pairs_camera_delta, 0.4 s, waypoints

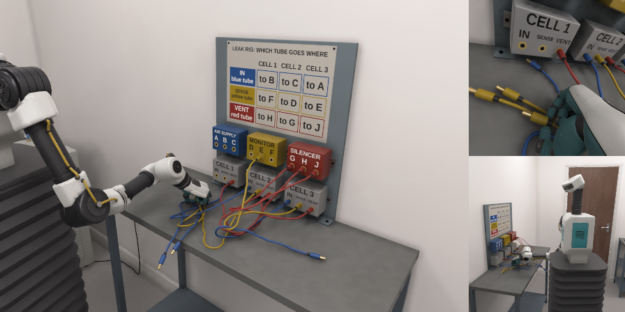R -140 180 1311, -10 80 59, 95 -10 28, 5, tips 18 32 106, 18 62 107, 6 44 74, -10 40 66, -22 39 59. Base. Camera 636, 1 -93 -36

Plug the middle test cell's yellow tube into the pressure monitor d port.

position x=+0 y=+3 z=+0 rotation rx=-0.1 ry=+0.0 rz=+0.3 grip=-5 thumb thumb_x=+0 thumb_y=+4 thumb_z=+1 index index_x=+1 index_y=-5 index_z=+1 middle middle_x=+0 middle_y=+0 middle_z=+1 ring ring_x=+0 ring_y=+0 ring_z=+0 little little_x=+1 little_y=+1 little_z=+0 | base forward=+0 left=+0 turn_left=+0.0
